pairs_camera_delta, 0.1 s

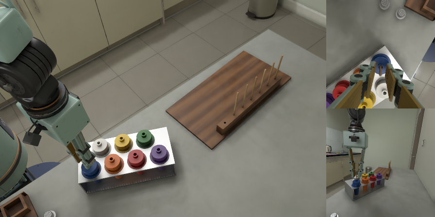R -217 133 778, 9 61 78, -82 -39 41, 24. Base. Camera 1633, -9 -61 -79

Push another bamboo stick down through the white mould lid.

position x=+0 y=+0 z=+0 grip=-1 | base forward=+0 left=+0 turn_left=+0.0
